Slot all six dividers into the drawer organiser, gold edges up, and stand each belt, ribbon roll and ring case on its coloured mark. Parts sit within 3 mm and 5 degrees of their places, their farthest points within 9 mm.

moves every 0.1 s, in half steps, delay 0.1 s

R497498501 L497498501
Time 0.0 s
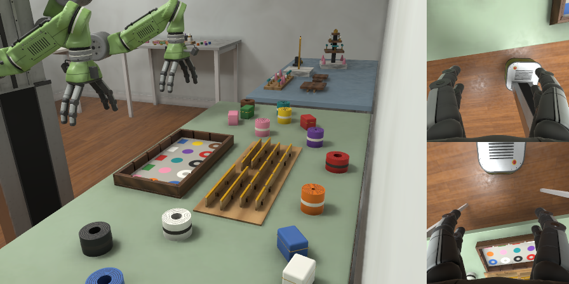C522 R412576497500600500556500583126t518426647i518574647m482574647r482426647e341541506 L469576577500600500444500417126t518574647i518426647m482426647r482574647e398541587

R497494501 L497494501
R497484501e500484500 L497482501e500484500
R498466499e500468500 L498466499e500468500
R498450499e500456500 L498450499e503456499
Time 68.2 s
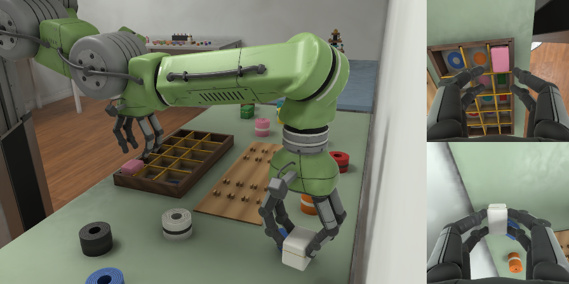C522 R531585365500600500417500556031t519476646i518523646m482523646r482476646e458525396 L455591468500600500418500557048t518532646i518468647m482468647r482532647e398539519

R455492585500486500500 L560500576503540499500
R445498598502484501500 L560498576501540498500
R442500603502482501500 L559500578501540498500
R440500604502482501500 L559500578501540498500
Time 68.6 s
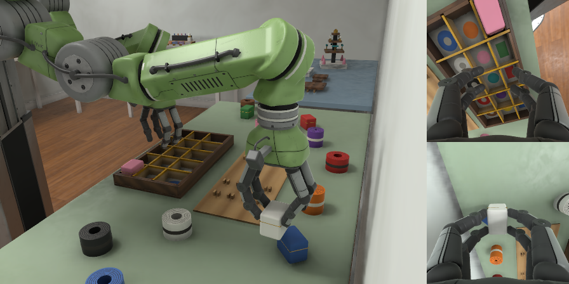C522 R522583382501600500412501548031t519476646i518523646m482523646r482476646e446529406 L467590483500600499437500578048t518532646i518468647m482468647r482532647e399541516

R439500605501482503500 L560500576501540498500
R440500604501482503500 L560500576503540499500
R438500603502482501500 L561498577503540499500
R436500602502482501500 L561498577501540498500
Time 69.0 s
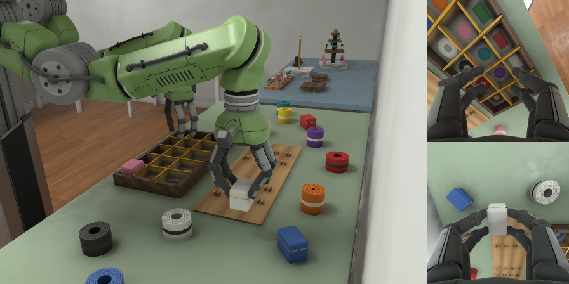C522 R510584403500600500407500536031t519476646i518523646m482523646r482476646e432532413 L480591499500600500461500592048t518532646i518468647m482468647r482532647e407543512

R433500602502482501500 L560498576502540497500
R434500601502482501500 L560500576504540498500
R433500600502482501500 L560500576503540499500
R433502600502482501500 L561498575501540498500
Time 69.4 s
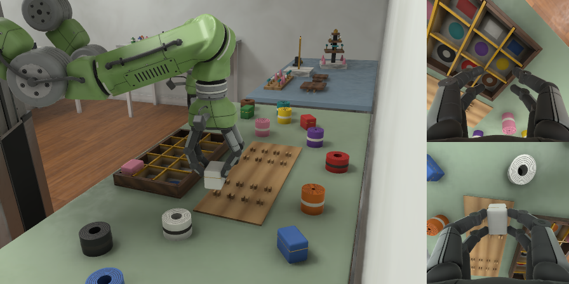C522 R497583423501600500403501524031t519476646i518523646m482523646r482476646e420533414 L492591514500600500488500599048t518532646i518468647m482468647r482532647e418544513

R431502599502482501500 L561498575501542498500
R431502599502482501500 L561498575501542498500
R429500598501482503500e480496486 L560498576503540499500
R428500597501482503500 L561498577503540499500
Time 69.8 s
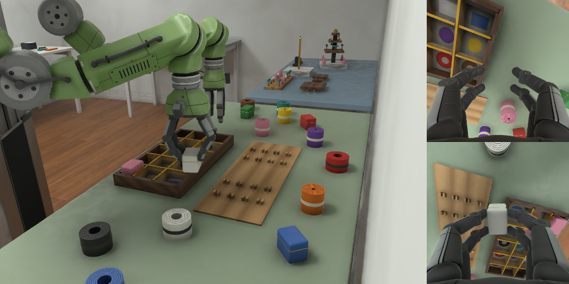C522 R483584443501600499401501512031t519476646i518523646m482523646r482476646e413533412 L504591530500600499518501598048t518532646i518468647m482468647r482532647e432543517

R426500596502482501500 L562498576501540498500
R427502594502482501500 L561498575501540498500
R428502592502482501500 L561498575501540498500
R433500584502484501500 L561498575502540497500
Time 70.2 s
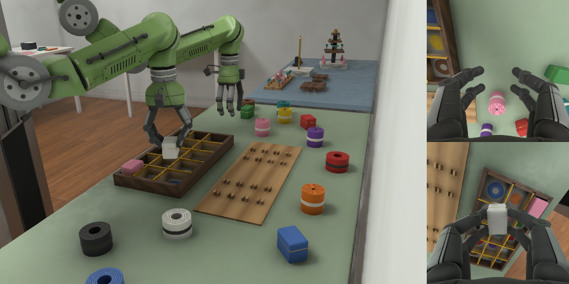C522 R469584462501600499400501499031t519476646i518523646m482523646r482476646e414534411 L517591546500600499544501590048t518532646i518468647m482468647r482532647e446538525

R440500571502486501500 L561496575502540497500
R455500553 L560498572501540498500
R471500534503494502500 L558496568501538498500
R485500514 L545496554503530499500
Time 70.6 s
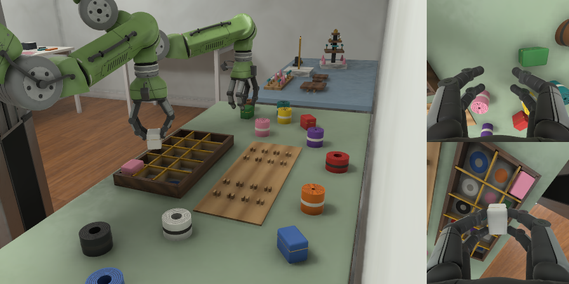C522 R459584475501600499400501491031t519476646i518523646m482523646r482476646e416535413 L529591561500600498568502574048t518532646i518468647m482468647r482532647e459530534

L530496536504520498500
L514496515502510497500
L505496503
hold
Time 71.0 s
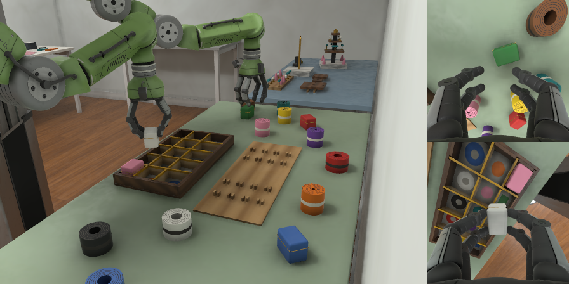C522 R458584477500600500401500490031t519476646i518523646m482523646r482476646e416535413 L535591568500600499576500565048t518532646i518468647m482468647r482532647e463525537

hold
hold
hold
L498498496
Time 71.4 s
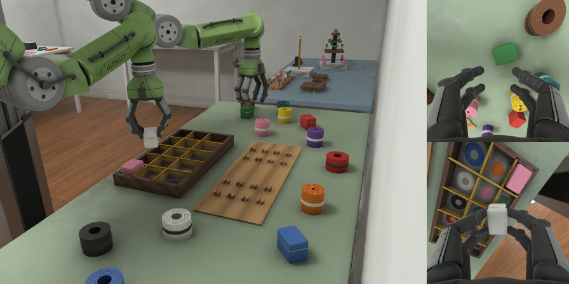C522 R457584477500600500401500490031t519476646i518523646m482523646r482476646e416535413 L535591568501600499576500565048t518532646i518468647m482468647r482532647e463525537

R500500496 L499498495
hold
hold
hold
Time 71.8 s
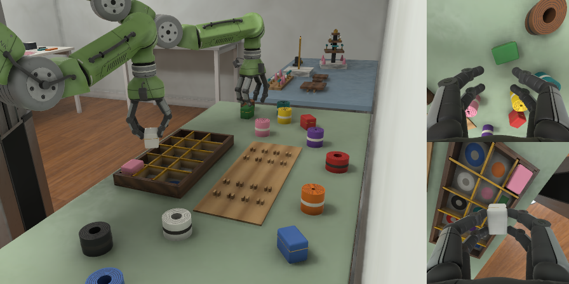C522 R458584476500600500401500490031t519476646i518523646m482523646r482476646e416535413 L535591567501600499576500565048t518532646i518468647m482468647r482532647e463525537

R498498499 B500500499
B500505494
B500515483
B501526470
L497500505 B502536457
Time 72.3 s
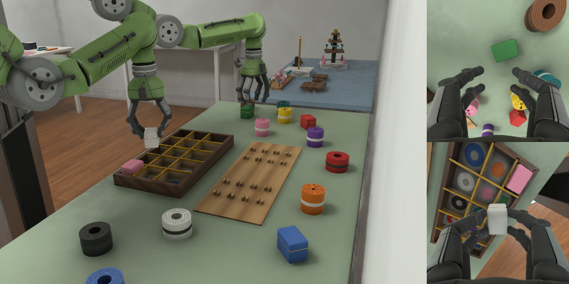C522 R458584477500600501400500493031t519476646i518523646m482523646r482476646e413535417 L538590566501600500578499562048t518532646i518468647m482468647r482532647e466525539

R497500510497500501500 B503545447
B503552439
B504556434
R500500500 B505559431
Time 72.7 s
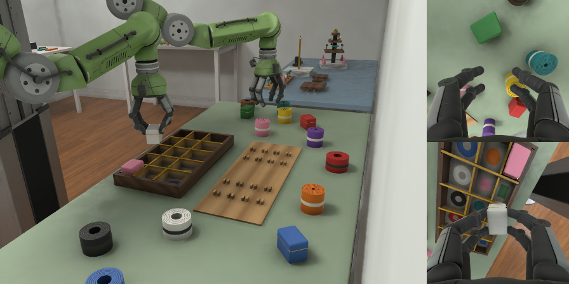C522 R459584486500600500400500508031t519476646i518523646m482523646r482476646e406535434 L552591562501600499587500550048t518532646i518468647m482468647r482532647e478525546

B505560429
B505558431
B504554435
B504548443
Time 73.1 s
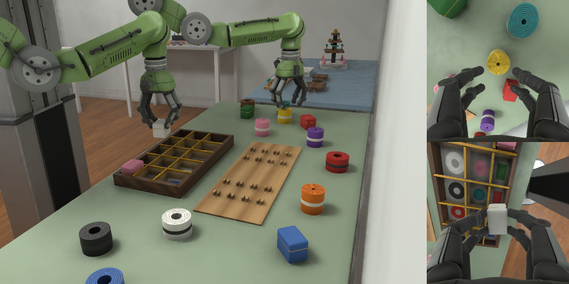C522 R464584497499600500404500528031t519476646i518523646m482523646r482476646e401535456 L569591552500600499595500532048t518532646i518468647m482468647r482532647e493525551

B503540452
B502531463
B500521475
B500510488
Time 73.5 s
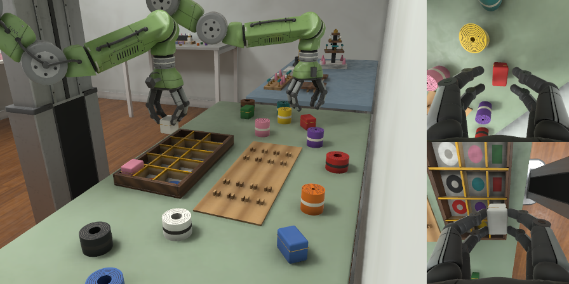C522 R468584503499600500408499540031t519476646i518523646m482523646r482476646e400535468 L579591545500600499598500519048t518532646i518468647m482468647r482532647e502526552

hold
hold
hold
hold
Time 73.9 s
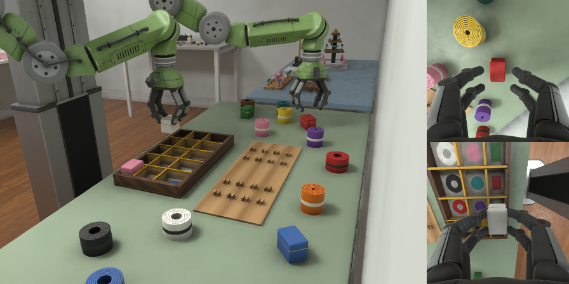C522 R467584503500600500409500541031t519476646i518523646m482523646r482476646e400535469 L579590543500600499598500518048t518532646i518468647m482468647r482532647e502526552

hold
hold
hold
R497498498
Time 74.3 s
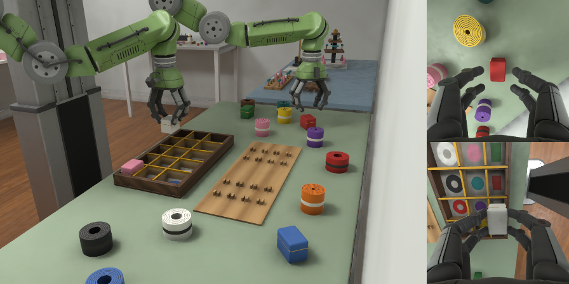C522 R468584503499600500409500541031t519476646i518523646m482523646r482476646e400535469 L580591544500600499598500518048t518532646i518468647m482468647r482532647e503526553

hold
hold
R497510498 L497510498m500501500r500499500
R498522499501500498500 L499526497502500501500t500496500i500506499m500507499r500494499
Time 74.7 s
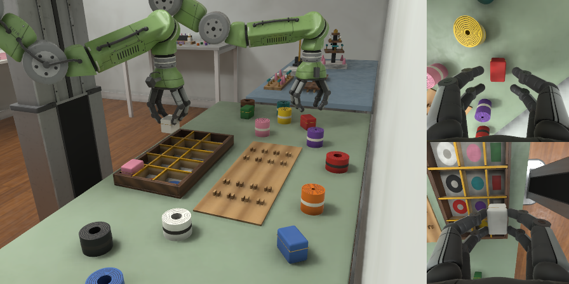C522 R467584503500600500409500541031t519476646i518523646m482523646r482476646e400535469 L580591543500600499598500518048t518532646i518468647m482468647r482532647e503526553

R498530499r500520492 L499538497t500498500i500502500m500503500r500498500
R498532499 L499536497t500497500i500505499m500505499r500495499
R498538499 L497530498t500500501i500500501m500499500r500500501
R498540499 L497516501
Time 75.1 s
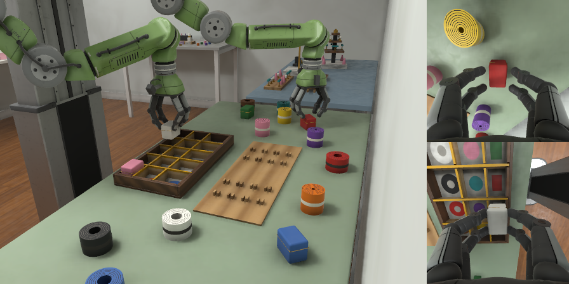C522 R468590503500600500409500541031t519476646i518523646m482523646r482477646e399538468 L580599543499600500598501518042t518529646i518471646m482472646r482529646e504525552

R497536501
R497530501 L496500500r500501500
R496522500 Lt500500499
R497512498
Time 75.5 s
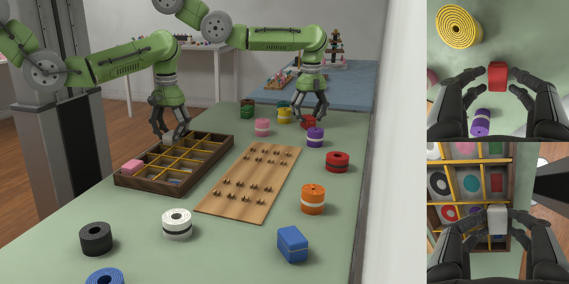C522 R467598503500600500409500541031t519476646i518523646m482523646r482477646e398540468 L580600543500600500598500518043t518530647i518470647m482471646r482529647e504525552

R498504499
hold
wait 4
L497496501
hold
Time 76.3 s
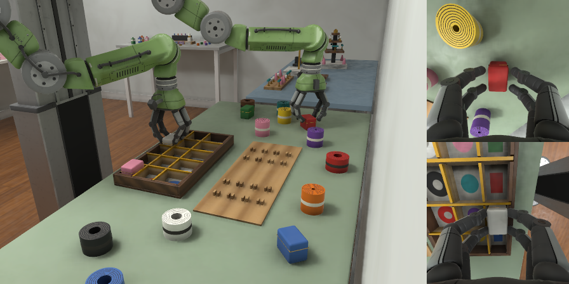C522 R467599503500600500409500541031t519476646i518523646m482523646r482477646e398540468 L580600543500600500598500518043t518530646i518470647m482471646r482530647e504525552

hold
hold
R498498499t500507498i500490497m500490497r500510497 L497500501t500496501i500506500m500504501r500495500
Rt500501500i500499500m500499500r500501500
R498496499t500499500i500501500m500501500r500499500 L496500500t500495500i500506500m500505500r500495500
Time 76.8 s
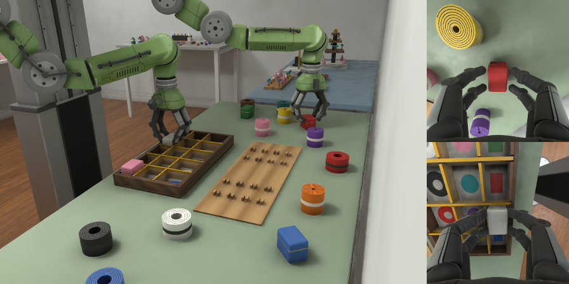C522 R468599503500600500409500541032t519476646i518523647m482524646r482476646e398540468 L580600543500600500598500518037t518527647i518474647m482473647r482527647e504525552

Rt500498500i500501500m500501500r500499500 Lt500494500i500506500m500506500r500495500
Rt500498500i500502500m500502500r500498500 Lt500497500i500503500m500506500r500495500
R498496499t500498500i500502500m500502500r500498500 L498496499t500497499i500505499m500504499r500496499
R499478497t500492500i500509500m500509500r500491500 L497486498t500492497i500513495m500511496r500489496
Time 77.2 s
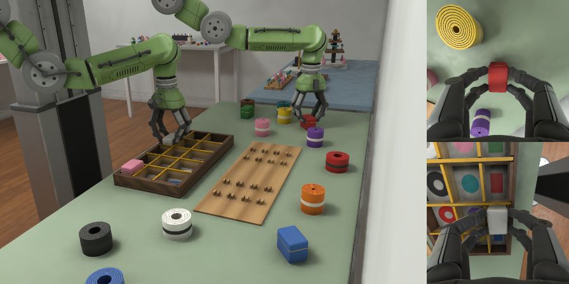C522 R468598503500600500409500541037t519473647i518526647m482526647r482474646e398540468 L580600543500600500598500518033t518525647i518476648m482476648r482525647e504525552

R500462493t500492500i500510500m500509500 L495472497500502500500t500487495i500520492m500519493r500482493
R505464480 L482446492t500485495i500522492m500521492r500479493
R510480459 L467426485500504500500r500480493
R519490432 L441432475500508500500
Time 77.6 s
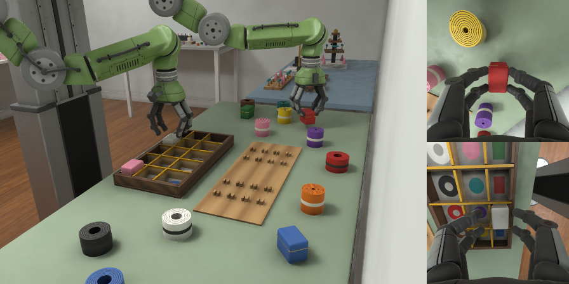C522 R469592499500600501409500541054t519466647i518535647m482534647r482466646e398538468 L577591542500600500599500517030t518524647i518477646m482477646r482523646e500528552

R522496411m500501500 L420452463500512500500
R522500395 L402476454502514501500
R521500388t500499500 L396490451501516503500
R516498385 L392498451501516503500
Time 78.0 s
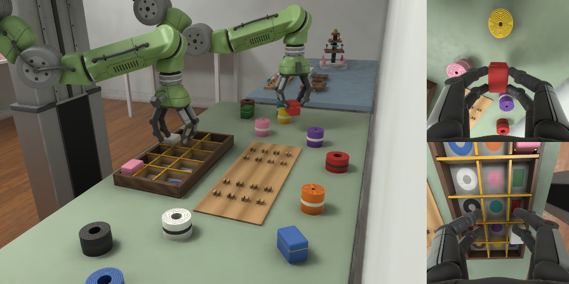C522 R474592479500600501409499541054t519465647i518535647m482535647r482465646e398537469 L559584534501600500600499507030t518524647i518478646m482477646r482523646e485536550

R510500383 L392500451499516502500
R503500384 L392500451499514502500
R497498382 L392500451499514502500
R488498385 L392500451501516503500
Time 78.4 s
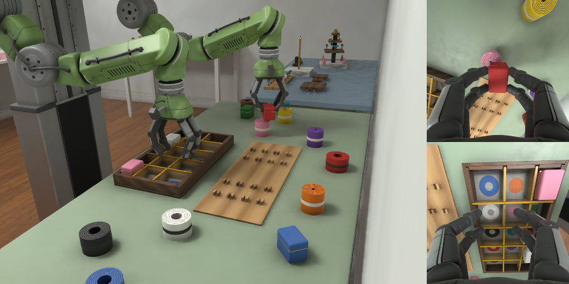C522 R475592455500600502409499541055t519465647i518535647m482535647r482465646e400536470 L538584524501600500600499497030t518524647i518478646m482477646r482523646e467541550

R481500385 L392502451501516503500
R473500387 L393502449499516502500
R466500388 L392500451499516502500
R458498390 L392500451500516504500
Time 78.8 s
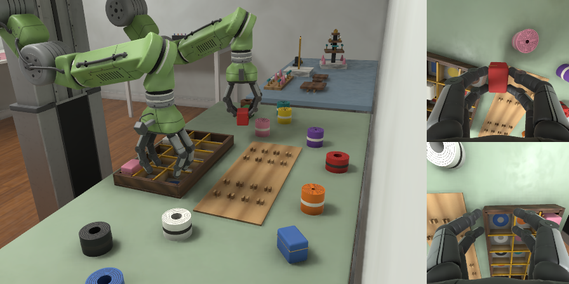C522 R470592432500600502409500541055t519465647i518535647m482535647r482465646e403535468 L517584514501600500599499486030t518524647i518478646m482477646r482523646e453543553

R451498393e513488486 L392500451500516504500e452506518
R446498397 L392502451499516502500
R440500400 L392502451499514502500
R434500403 L392500451499514502500
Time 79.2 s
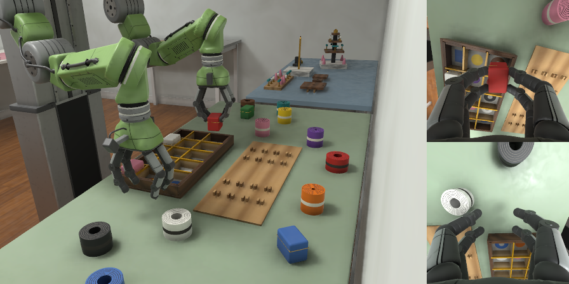C522 R460592411500600502409500541055t519465647i518535647m482535647r482465646e405534465 L495585504501600501597499475030t518524647i518478646m482477646r482523646e444544557

R430500409 L392500451499516502500
R433498420 L391500453499516502500
R439498434 L393500454499516502500
R454498455 L404500458498514503500
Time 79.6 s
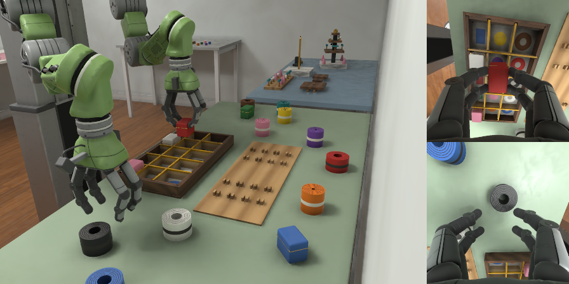C522 R447592394501600501409500541055t519465647i518535647m482535647r482465646e407533460 L474584494501600501594499465030t518524647i518478646m482477646r482523646e441543561

R472498472497500501500 L417502463498512503500
R487498490 L441508475501508503500
L462510485
R499498502 L482508494499502502500
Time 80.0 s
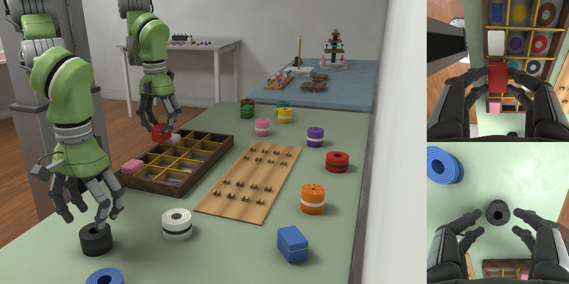C522 R443592391500600501409500541055t519465647i518535647m482535647r482465646e407533458 L461586488501600501591500459030t518524647i518478646m482477646r482523646e441542560

hold
hold
hold
hold
hold
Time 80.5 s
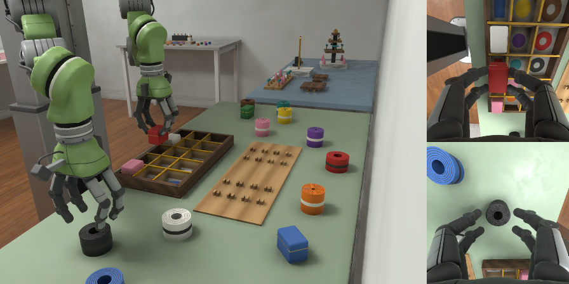C522 R443592390500600500409500541055t519465647i518535647m482535647r482465646e407533458 L461586488500600500591500459030t518524647i518478646m482477646r482523646e441543560

R500498504 L500500504
hold
R500498504
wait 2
R501510503 L501512503
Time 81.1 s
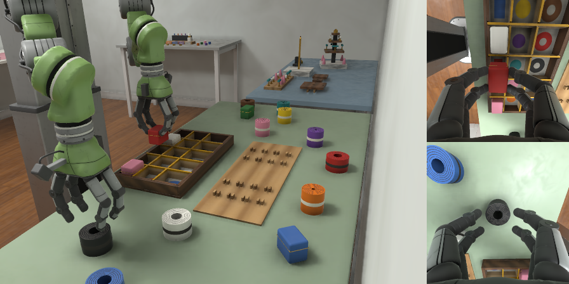C522 R443592391500600500409500541055t519465647i518535647m482535647r482465646e407533459 L461586488500600500591500459030t518524647i518478646m482477646r482523646e441543560

R500522504 L501524505500498500500
R500534504 L500534504
R499534502 L499538502
R499528502 L499542502
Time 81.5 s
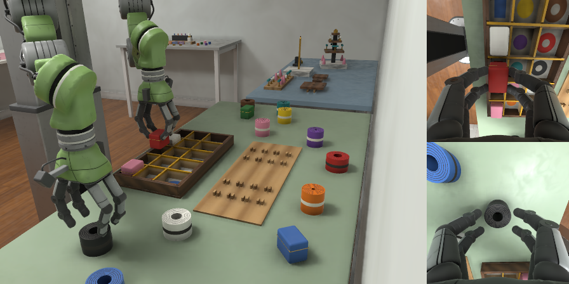C522 R443597391500600501409500541055t519465647i518535647m482535647r482465646e407535459 L461592489500600500592500460030t518524647i518478646m482477646r482523646e441545561

R499516502 L499538502
R499506502 L499526502
L498514503
L499506502
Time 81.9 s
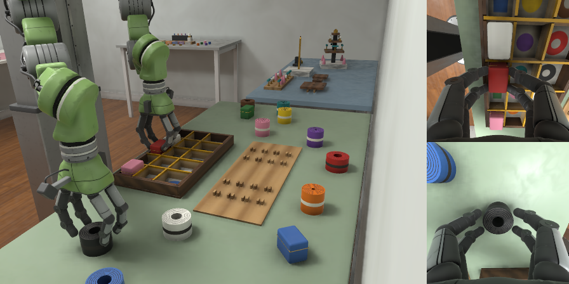C522 R443600391500600500409500541055t519465647i518535647m482535647r482465646e407535459 L461598488500600501592500460030t518524647i518478646m482477646r482523646e441546562

hold
hold
hold
R501500503t500505500i500495500m500495500r500504501 L499498502t500493498i500511497m500510497r500490497
R501502503 Lt500501500i500501500m500501500r500499500
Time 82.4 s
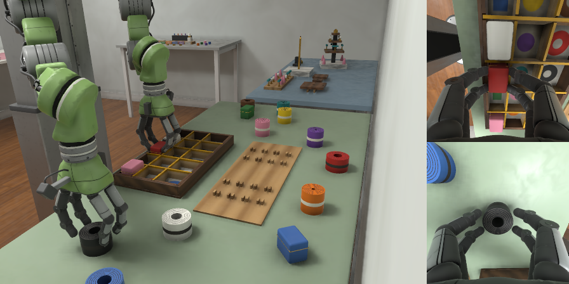C522 R443600391500600500409500541054t519465647i518535647m482534647r482466646e407535459 L461599488500600500592500460030t518524647i518477647m482477646r482524646e441546562

Rt500505500i500495500m500495500r500505500 Li500499500m500499500r500501500
Rt500505500i500494500m500495500r500505500 L499498502t500501500i500498500m500498500r500501500
Rt500505500i500494500m500495500r500506500 Lt500502500i500498500m500498500r500502500
Rt499500500i500499500m500495500 L499494502t500503500i500498500m500498500r500502500
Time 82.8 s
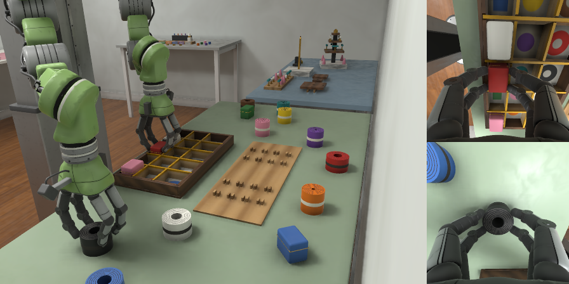C522 R443601391500600500409500541044t519471647i518530647m482529647r482471647e407536459 L461599488500600500592500460035t518526647i518475647m482474647r482526647e441546562

Rt500503499i500495499m500496499r500504499 L500478504t500507500i500492500m500493500r500507500
R499496502t500508498i500487497m500489497r500511497 L503462506500496500500t500505500i500493500r500506500
R498482503t500514496i500479494m500481494r500518494 L512464512500486500500
R503464506t500515496i500478493m500480494r500521494 L521478519500478500500
